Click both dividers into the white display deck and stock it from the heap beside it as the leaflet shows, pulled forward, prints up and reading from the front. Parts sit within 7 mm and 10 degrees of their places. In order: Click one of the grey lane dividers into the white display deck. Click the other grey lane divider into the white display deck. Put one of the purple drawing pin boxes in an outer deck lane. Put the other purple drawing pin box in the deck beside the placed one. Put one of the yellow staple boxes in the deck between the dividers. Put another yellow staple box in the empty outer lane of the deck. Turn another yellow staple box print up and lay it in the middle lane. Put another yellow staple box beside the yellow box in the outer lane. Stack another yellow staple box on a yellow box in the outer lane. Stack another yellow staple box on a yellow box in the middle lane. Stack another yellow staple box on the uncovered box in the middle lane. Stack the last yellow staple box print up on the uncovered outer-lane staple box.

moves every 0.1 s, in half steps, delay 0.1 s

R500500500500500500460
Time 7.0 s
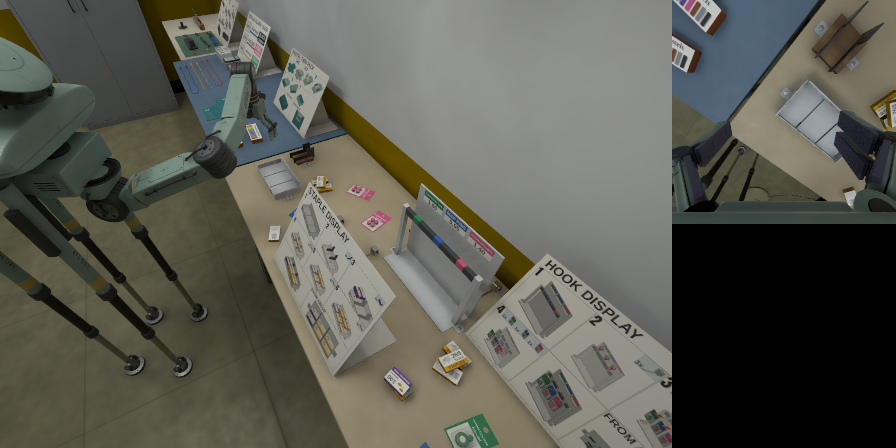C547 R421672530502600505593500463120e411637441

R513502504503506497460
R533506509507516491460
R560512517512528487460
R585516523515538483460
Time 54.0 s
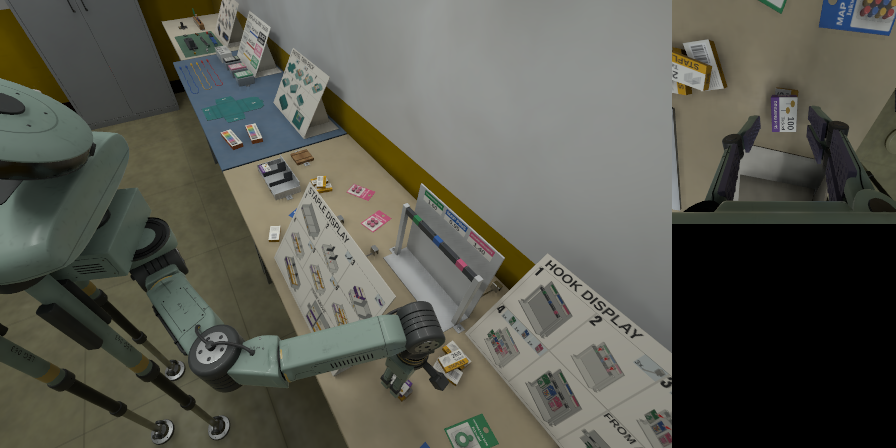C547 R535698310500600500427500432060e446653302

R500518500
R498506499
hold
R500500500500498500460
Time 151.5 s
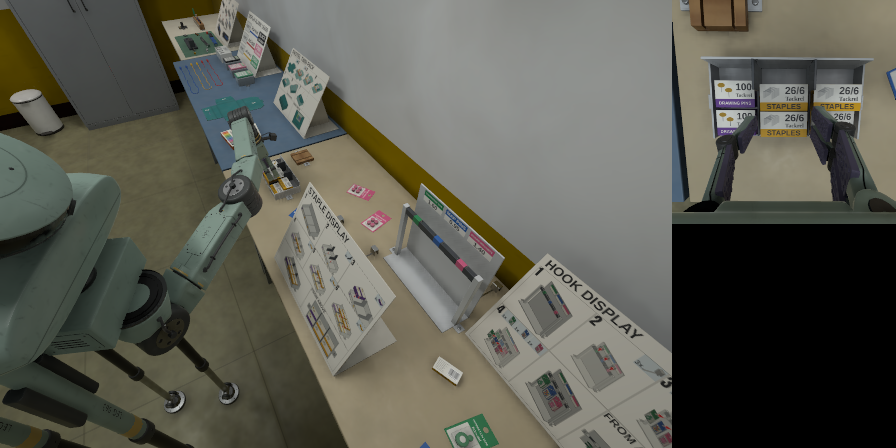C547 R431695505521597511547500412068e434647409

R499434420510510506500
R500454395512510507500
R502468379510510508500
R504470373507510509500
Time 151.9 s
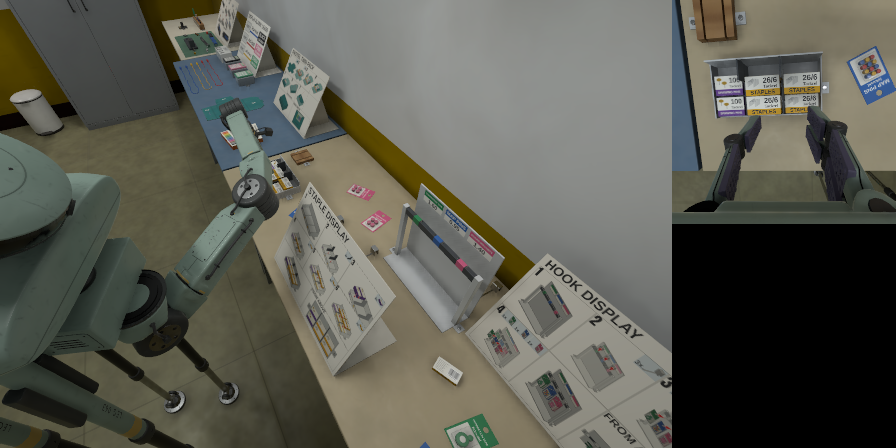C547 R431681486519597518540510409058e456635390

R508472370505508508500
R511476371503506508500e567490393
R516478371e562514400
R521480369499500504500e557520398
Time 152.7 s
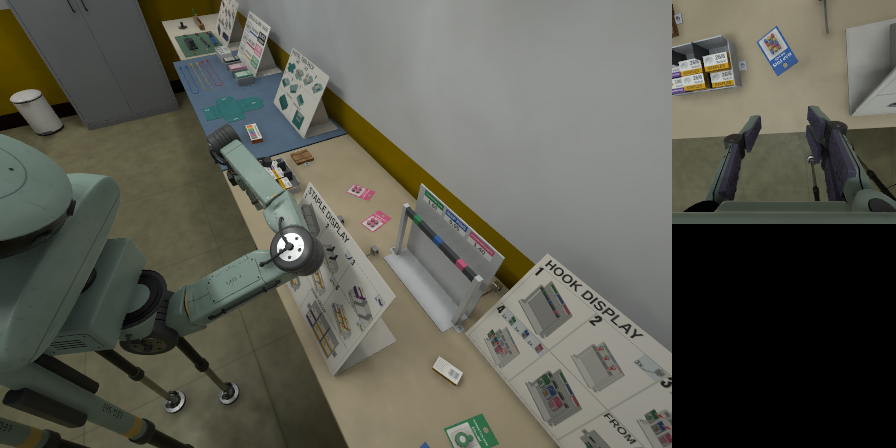C547 R439671432514596523536517408058e481634342

R536492374493492497500
R537494373491490496500
R541494372489488496500e492514372
R542496375489488496500e472498362
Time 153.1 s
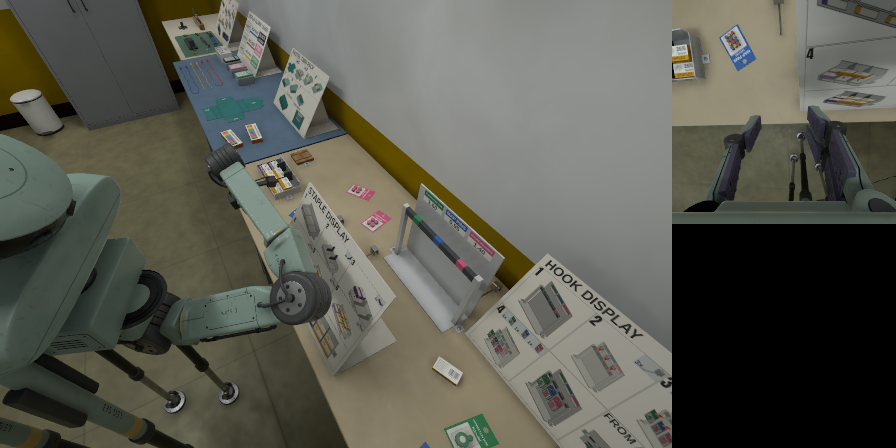C547 R447669405515597520543512410058e482637315

R544498375487486495500e454492358
R547498372485484494500e438492356
R550498378485484494500e426494364
R550500376485482494500e412496367
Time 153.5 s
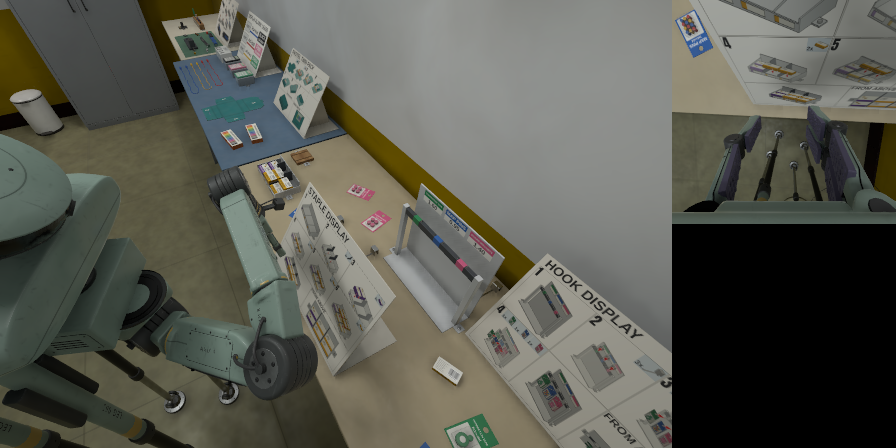C547 R457669379518597514552502415058e470637285

R550502376485480494500e403502379
R552502377484480496500e392498392
R556504378484476496500e385496404
R558506379486474499500e386498419
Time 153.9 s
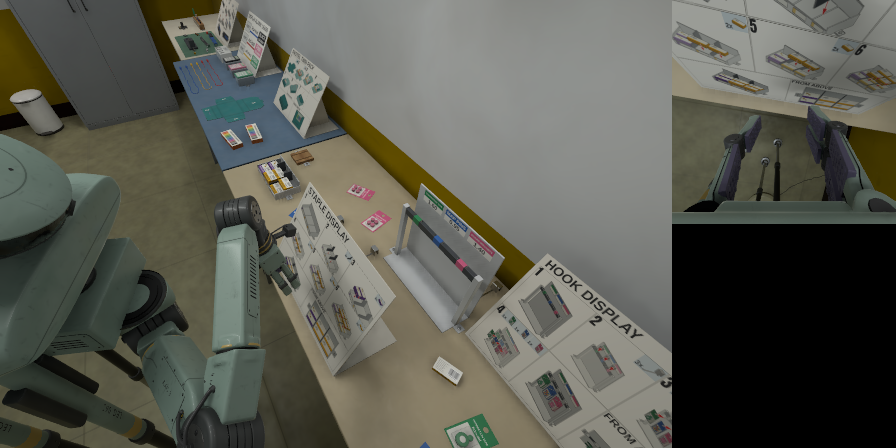C547 R468669353520598507564492424058e448637260

R560510384489470500500e396506436
R565512388490464503500e418520451
R569516389493458506500e437522465
R574520393495454507500e456520476
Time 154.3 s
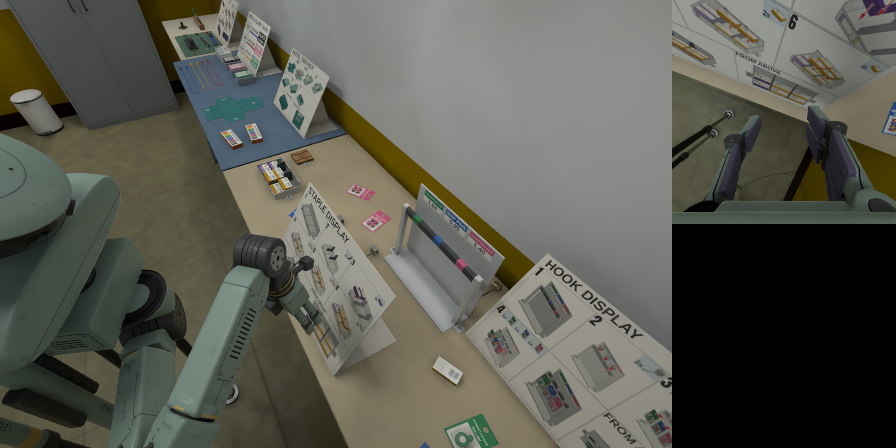C547 R482671329518598505581488443058e430641249

R579524402501448509500e479518488
R583528408504440512500e501510498
R586532416509436514500e519508505
R584534432514434514500e540508513
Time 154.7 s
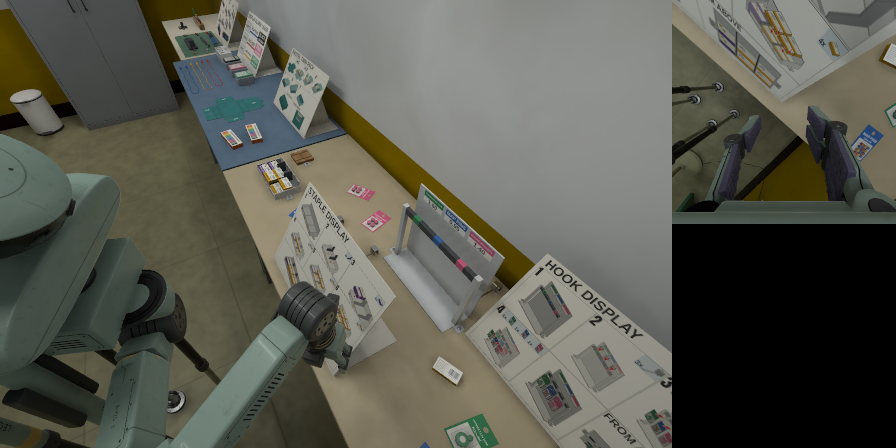C547 R499677308505599512598497479058e429644248

R580536448519434512500e554506521
R577538457524434511500e566510528
R572538468529438509500e572504536
R571538478533438509500e583510547
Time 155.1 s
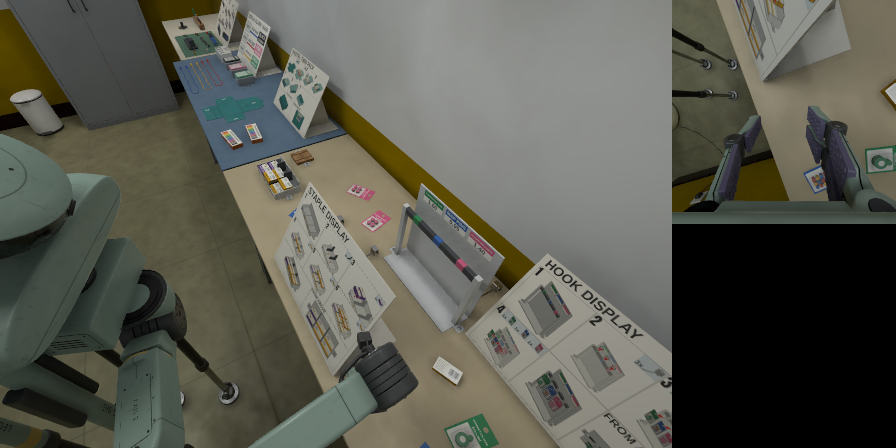C547 R515684297486596526596507528058e443646254

R561532487532448506500e579512550
R549528495528458505500e570510551
R530518499519474501500e546502535
R513508501
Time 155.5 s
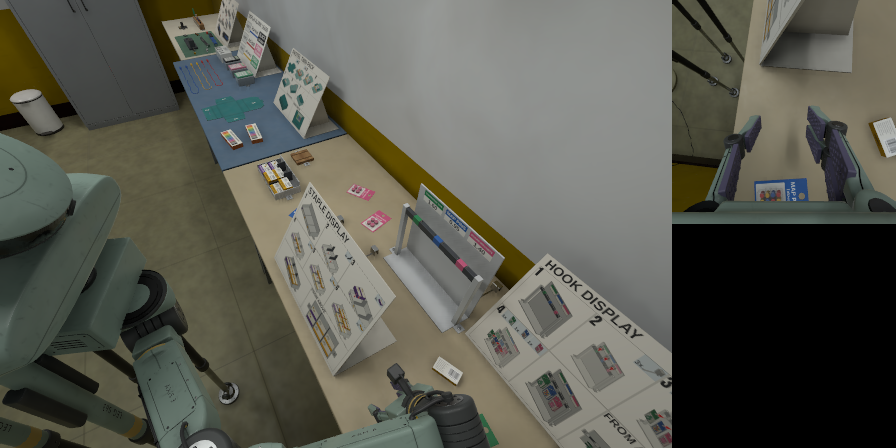C547 R527690295470587539580501560058e457648264

R504502501501498498500
hold
hold
R500500500 B504497503
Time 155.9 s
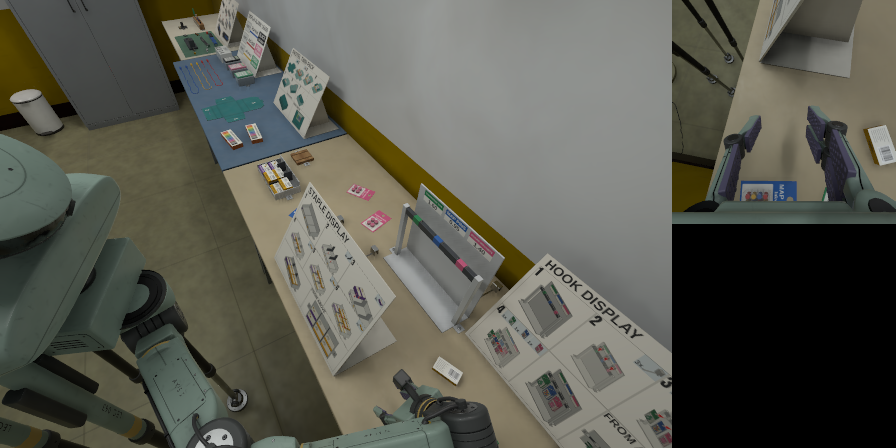C547 R528691295469587540579500562058e457648264

B512490510
B522481519
B531473527
B538468533
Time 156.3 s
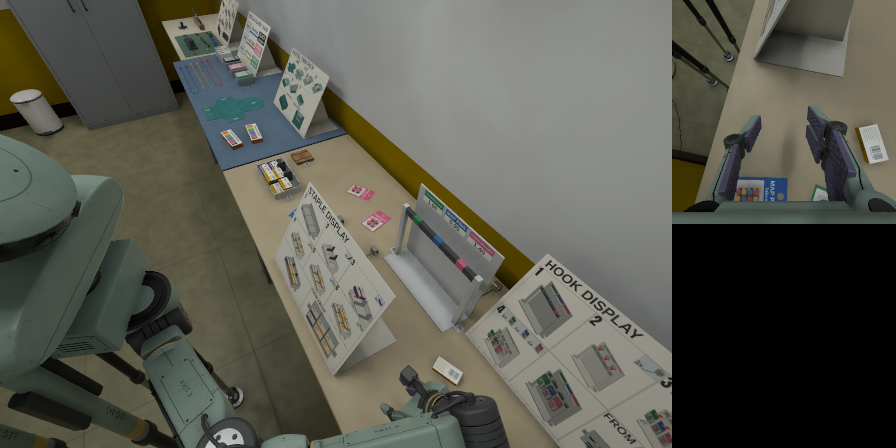C547 R533690297469587539577500564058e463648264

B542465537
B543464538
B543464537
B538468532
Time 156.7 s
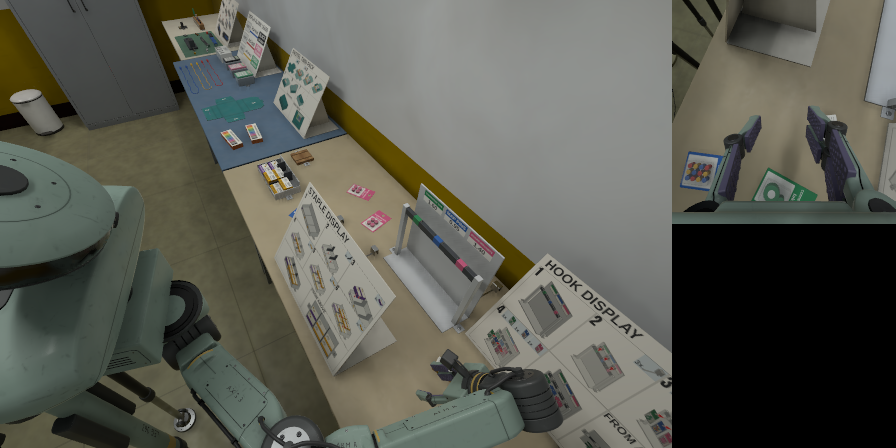C547 R556691306464587535569500572058e494648265

B531474527
B523480521
B513489512
hold
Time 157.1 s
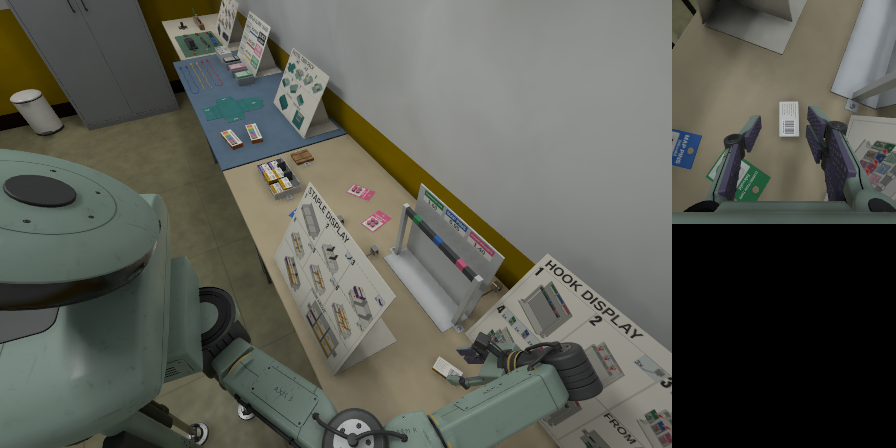C547 R571691313461587532563500577058e509648268

hold
hold
hold
hold
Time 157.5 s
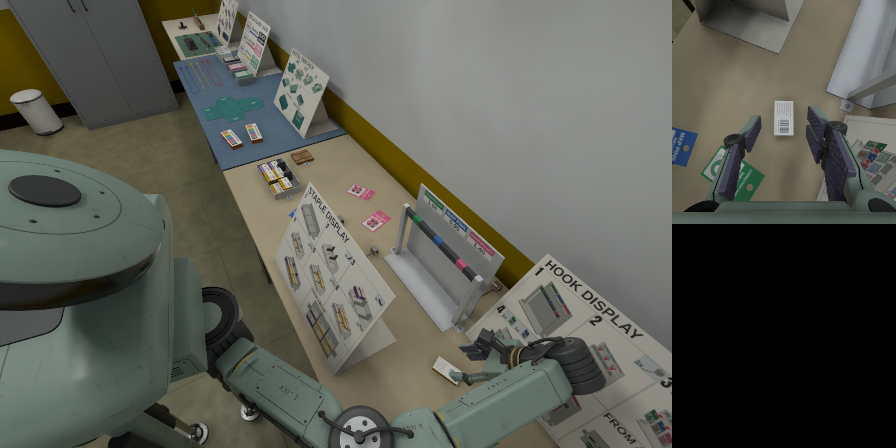C547 R571691314461587532563500577058e509648268

hold
R500518500
R500538500
R500554500
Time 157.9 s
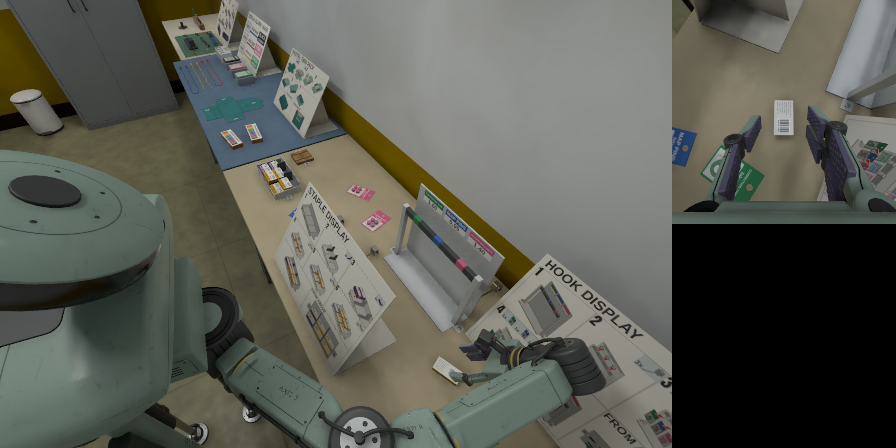C547 R571693314462587532563500577058e509649267

R499558502
R500552500
R500538500
R500520500
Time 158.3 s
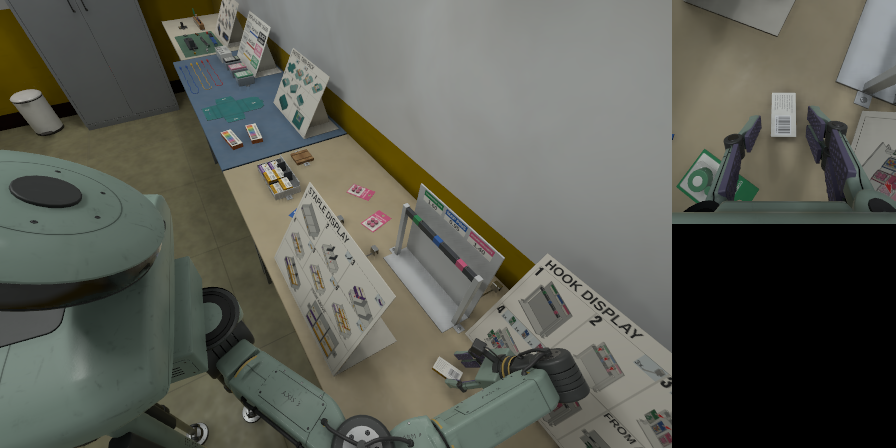C547 R571704314461587532563500577058e509655266

hold
R500500500
R500500500500500500460
R500500500500500500460
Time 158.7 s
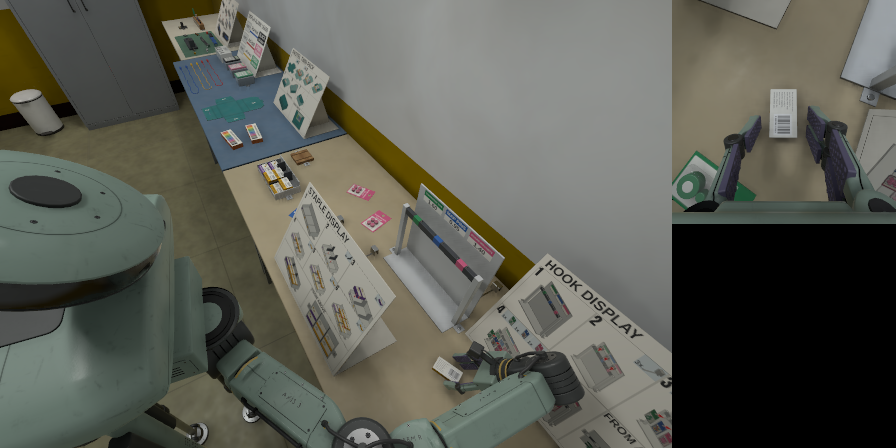C547 R571706314461587532563500577057e509655266

R500500500500500500460
R500500500500500500460
R500500500500500500460
R500500500500500500464
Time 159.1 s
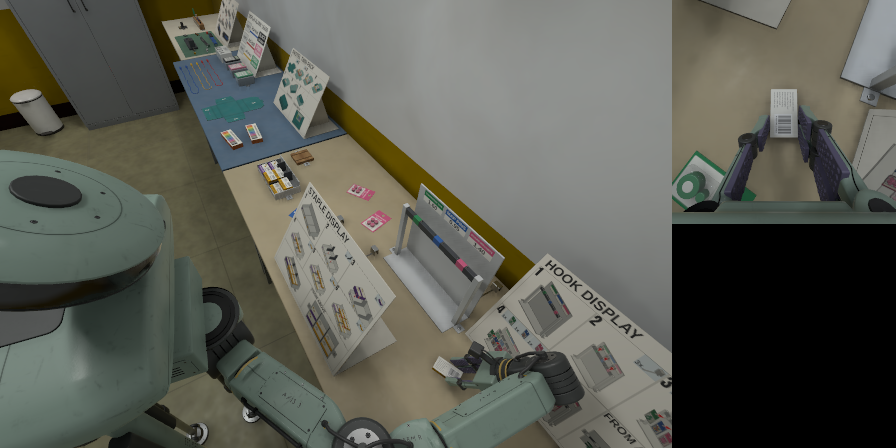C547 R571706314461587532563500577035e509655266

hold
hold
hold
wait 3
R500480500
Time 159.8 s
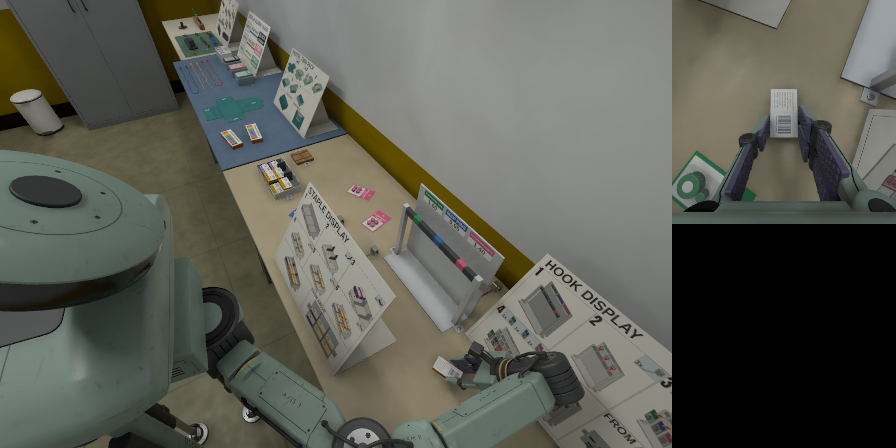C547 R571706314461587532563500577035e509655266

R500454500
R500424500498502499500
R500404500496504499500
R498390499484516494500e486422510
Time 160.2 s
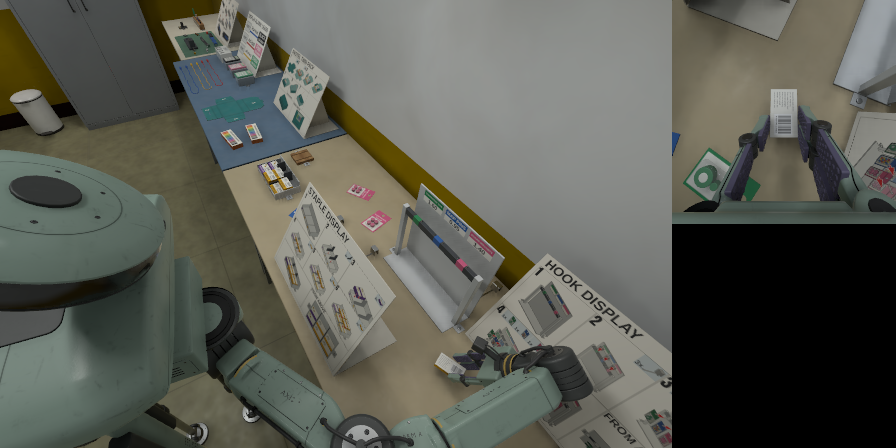C547 R571697314462587532564500577035e509651266

R498388499472530488500
R496390502467542485500
R497396505465550484500
R497404512468556483500e462420513
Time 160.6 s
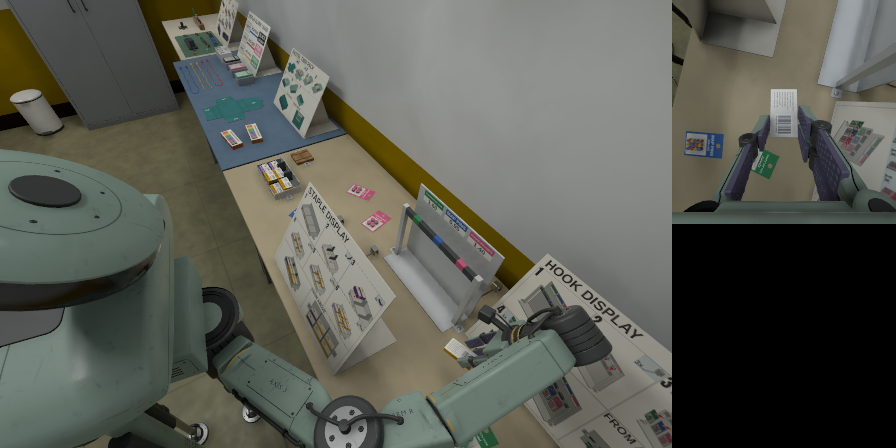C547 R571671314477595521581507558035e502628269

R495410518473558482500e472448510
R494420527482560480500e486476503
R495424533486562481500e488480507
R494430537492564483500e496484509
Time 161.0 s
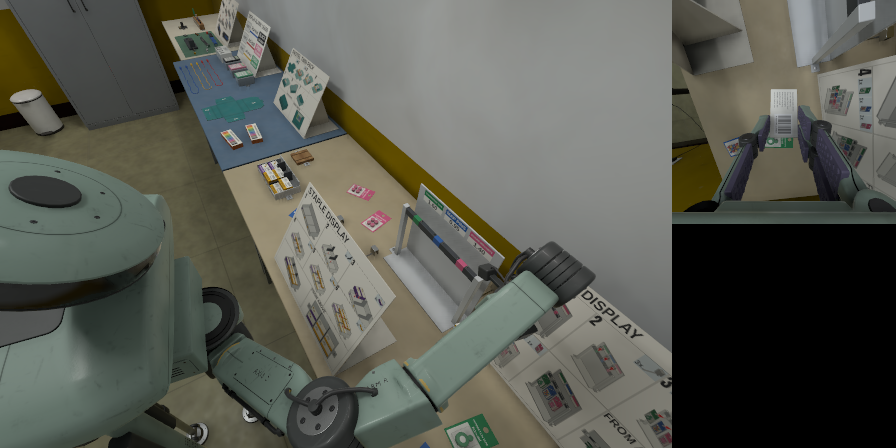C547 R570654318495599510597503523035e498621270

R494434542498566482500e502490511
R495440547502566482500e500486514
R494446549506564484500e502484518
R493446553510566485500e508490520
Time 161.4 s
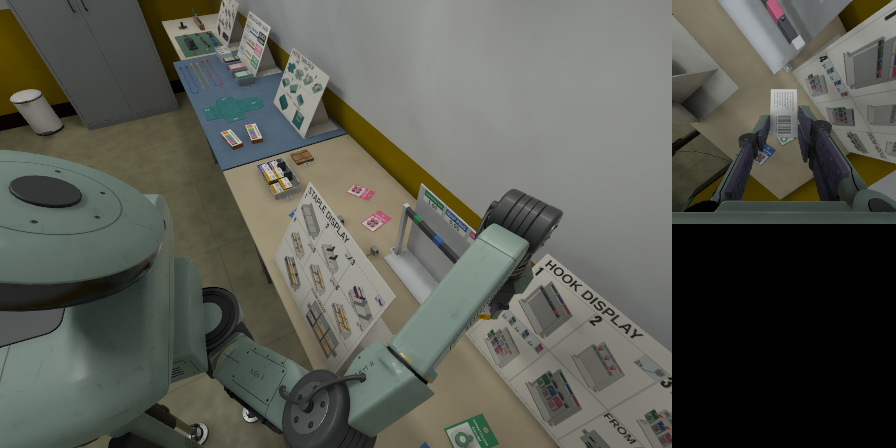C547 R568640326512599505597490476035e497618272

R492450555513564485500e508492520
R494456556517564485500e508494520
R492458558521562487500e507492522
R494462552519554489500e507494522
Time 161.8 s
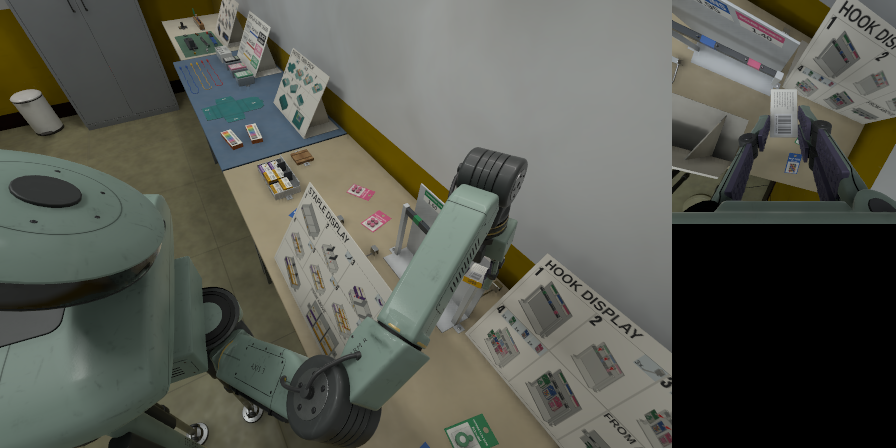C547 R566628339527596506568485428035e499615278

R496470538516542491500e514502519
R498484521511524495500e513508509
R500496507504508498500e506506502
hold
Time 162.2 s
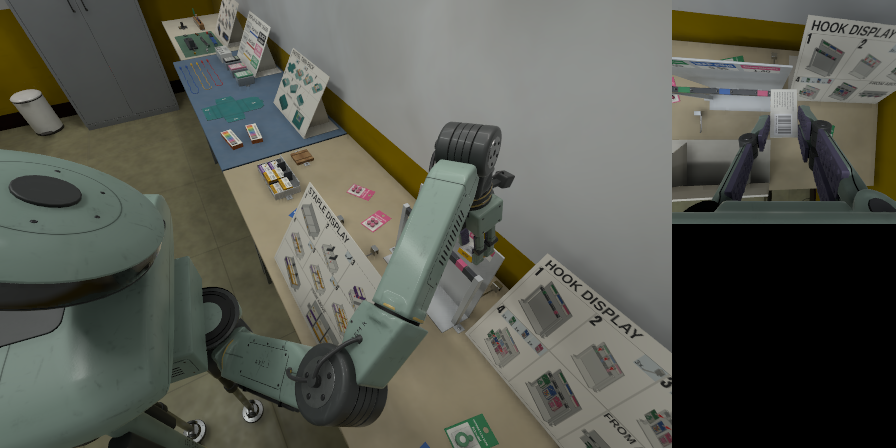C547 R565623346533594508547490413035e501615281

hold
hold
B499502500
B499504500
B498507500
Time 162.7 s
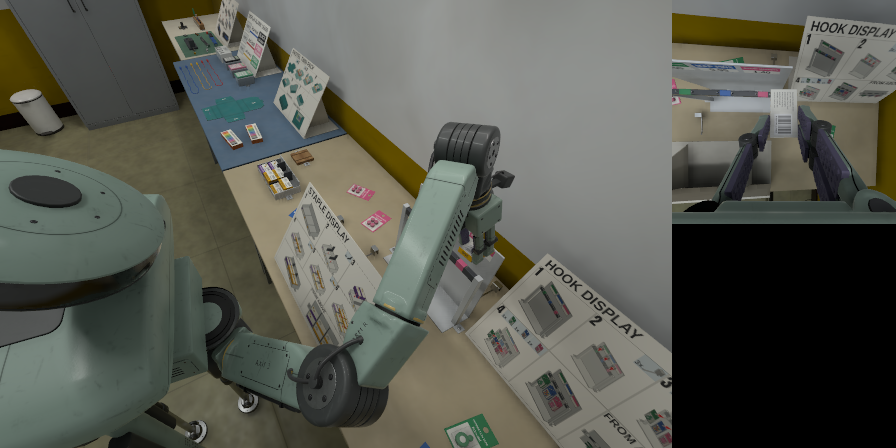C547 R565623347533594508547490413035e500615281

B497509500
B496512500
B496514500
B496517500
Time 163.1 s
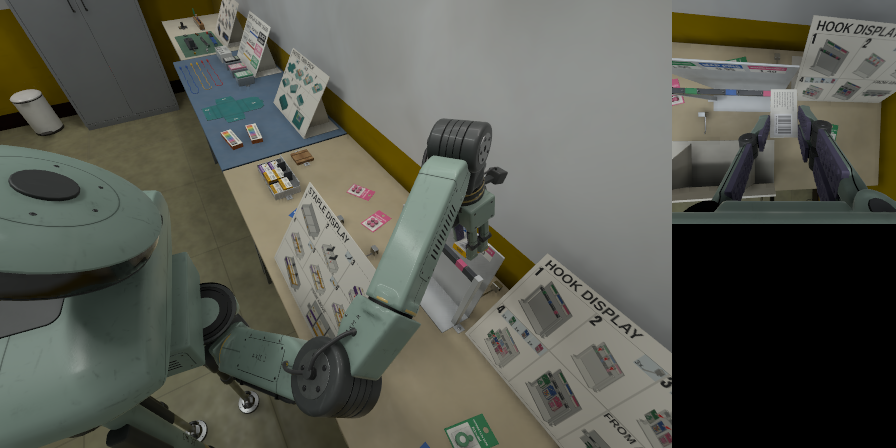C547 R562623350533594508548490413035e497615285

B495520500
B494522500
B493525500
B492527500
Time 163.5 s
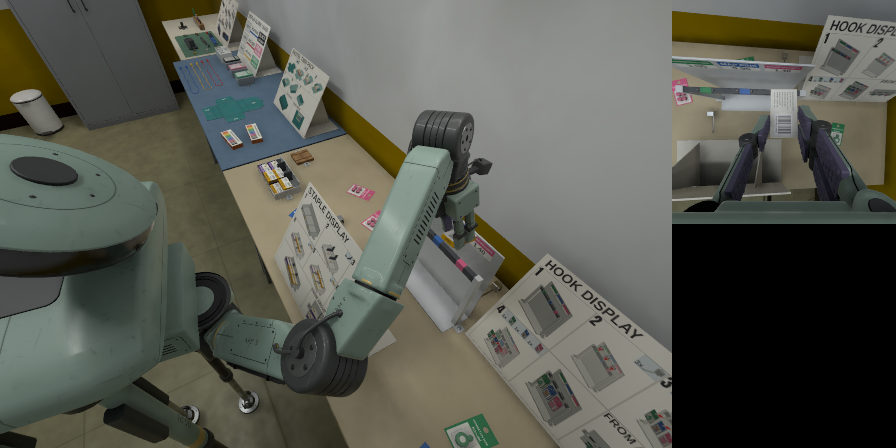C547 R557623358533594508548490413035e492615293

B492528499
B491531499
B491533500
B490535500
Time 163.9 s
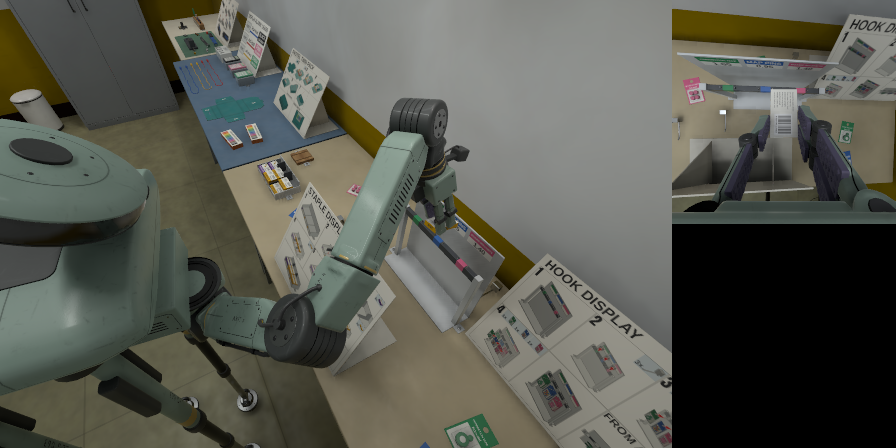C547 R550623368533594508547490412035e484615304

B490537500
B489538500
B489540500
B488541500
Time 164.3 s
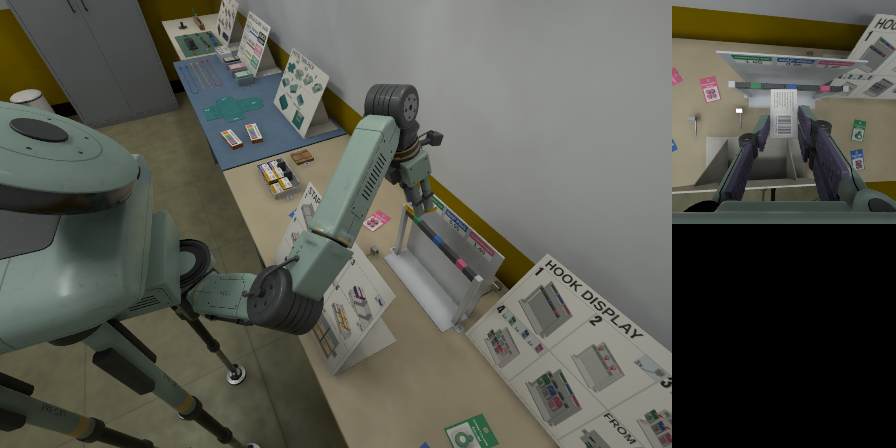C547 R541623382533594508547490412035e475615318

B488543500
B488543500
B488544499
B487545499
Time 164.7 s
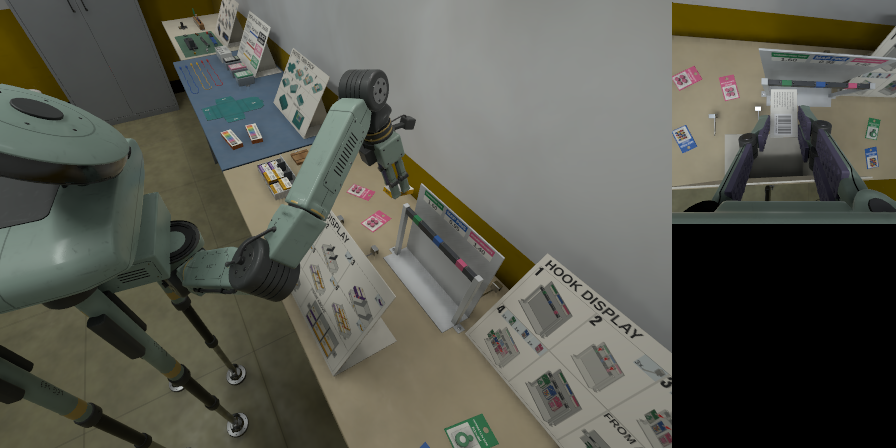C547 R530623397533594508547490412035e464615334

B487546500
B487547500
R499500502 B487547500
B487548500
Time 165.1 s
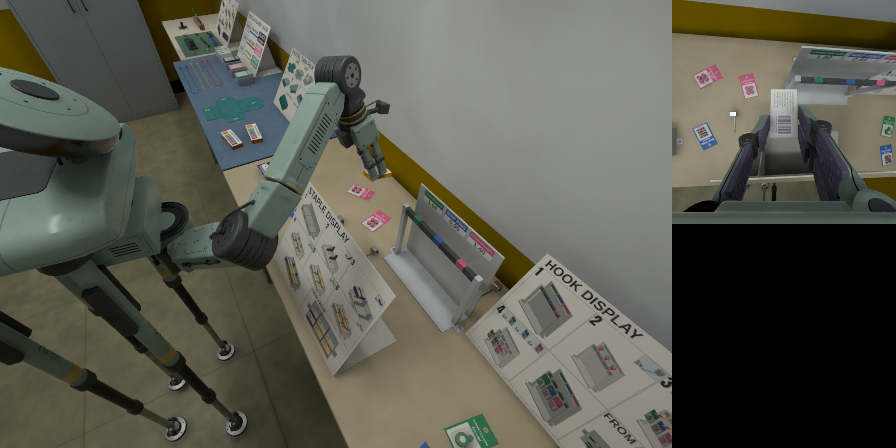C547 R518623414533594507547490412035e452615351

B487546500
B487546500
B487547499
B487546499
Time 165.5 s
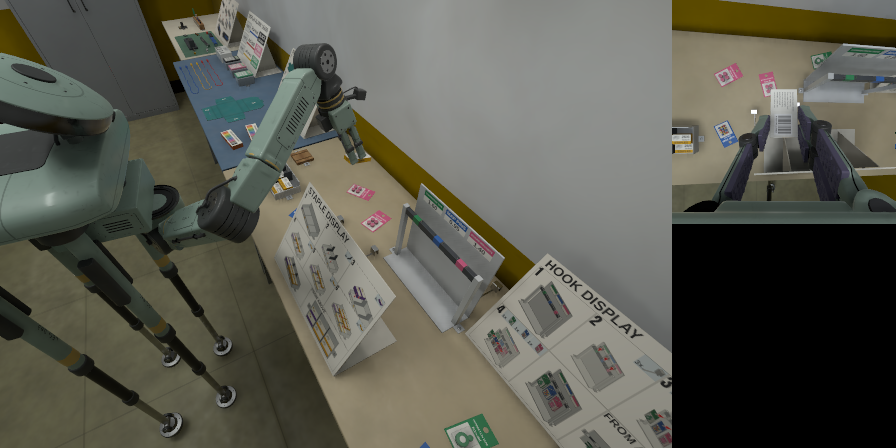C547 R506623431533594507547490412035e440616367

B487545500
B487545500
B487544500
B488543500
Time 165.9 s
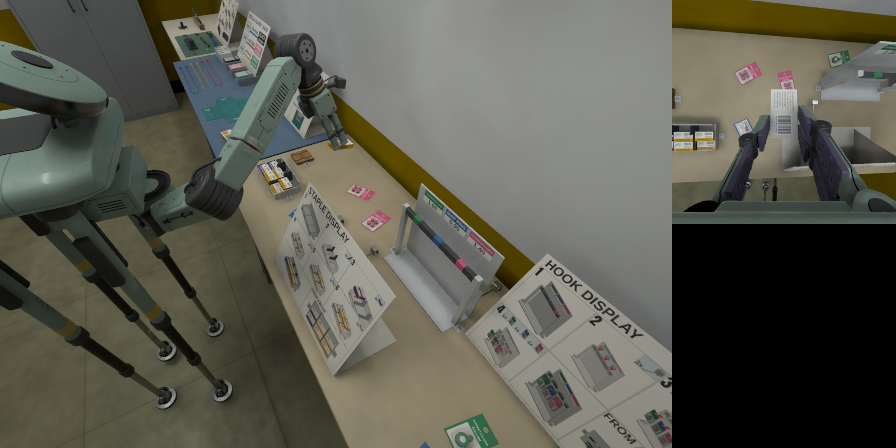C547 R495623447533594507547490412035e429615384

B489542500
B489541500
B489538500
B489537500
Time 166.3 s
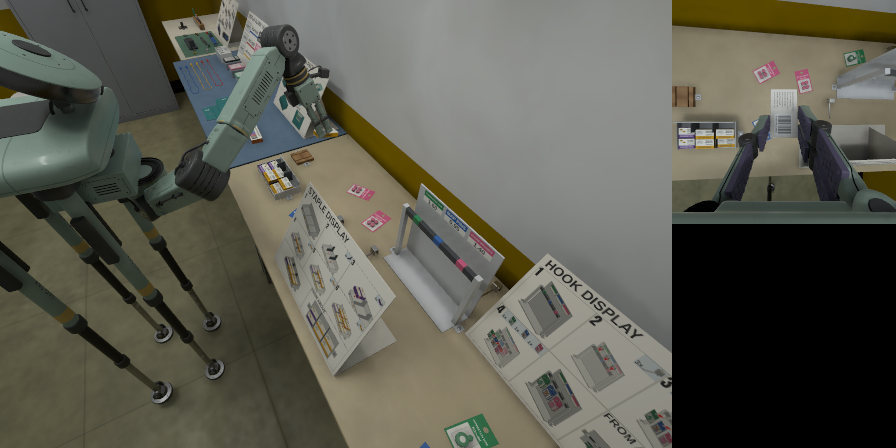C547 R485623462533594507547490412035e419615399

B490535499
B491533500
B491531500
B492529500
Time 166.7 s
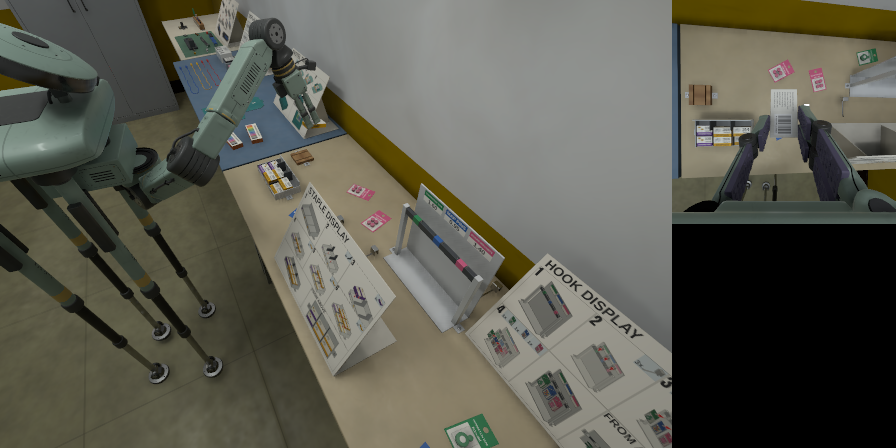C547 R476623475534594507547490412035e410615411

B492528500
B493526500
B494523500
B495520500
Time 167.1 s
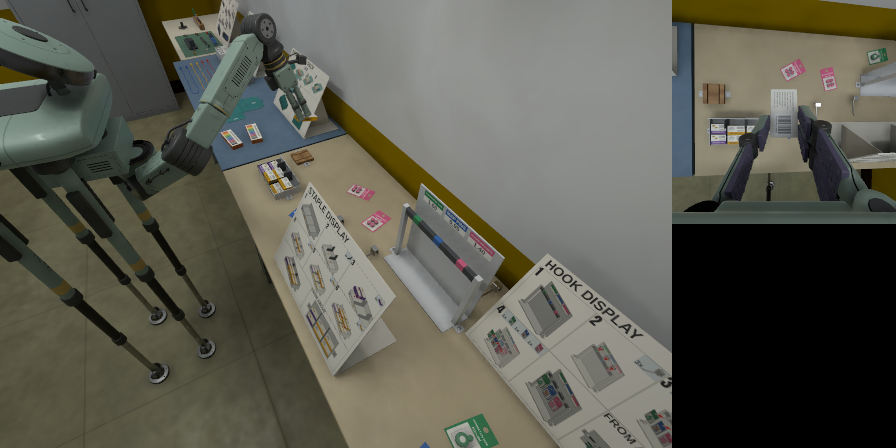C547 R469623485534594507547490412035e404615420

B495517500
B495515499
B496512499
B497510500
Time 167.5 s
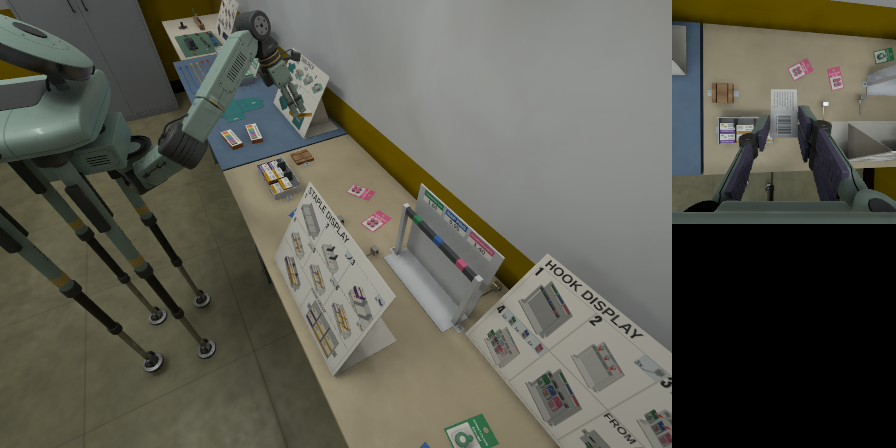C547 R465623490534594507547490412035e400615425

B498507501
B499505500
hold
hold
